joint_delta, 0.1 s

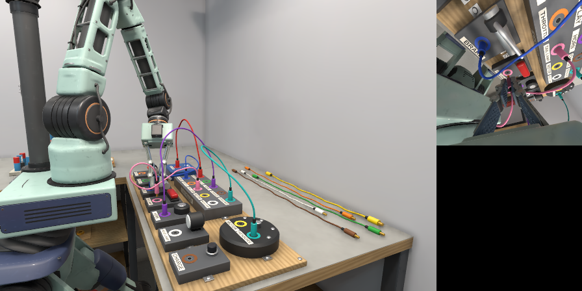R joints -50 14 -10 141 -20 56 160, 216 46 72, -14 -54 -83, 97 -24 -1, 11. Torso joints 302. Base. Camera 86 -690 309, 40 90 -17, 92 -40 1

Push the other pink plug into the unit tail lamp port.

R500500500500500500500489
